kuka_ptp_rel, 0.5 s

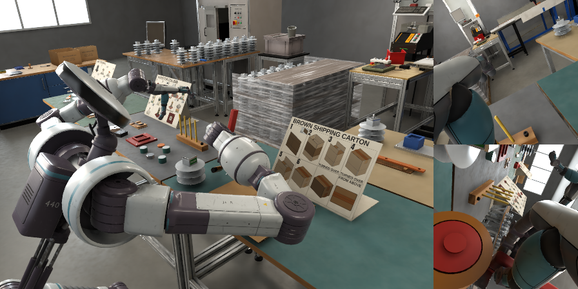R joints 110 37 -72 123 32 -44 -27, 757 98 216, 94 17 -30, -17 98 0, 16, tips 23 41 153, 33 78 154, 9 76 154. L joints 88 82 -30 119 72 -64 38, 707 421 264, 28 -14 -95, -96 0 -28, 119, tips 21 45 130, 30 -159 130, 6 -160 131. Torso joints 289. Base. Camera -161 -989 796, 56 72 -41, 77 -63 -5

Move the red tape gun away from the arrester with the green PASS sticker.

R: PTP_REL {A1 -8.24, A2 5.86, A3 4.98, A4 8.03, A5 -21.96, A6 -2.21, A7 3.57}
R: GRIP(1.2)
R: SET_thumb({thumb_x -1.5, thumb_y -0.2, thumb_z 0.2})
L: PTP_REL {A1 -0.09, A2 0.06, A3 -0.03, A4 -0.06, A5 0.04, A6 0.14, A7 -0.04}
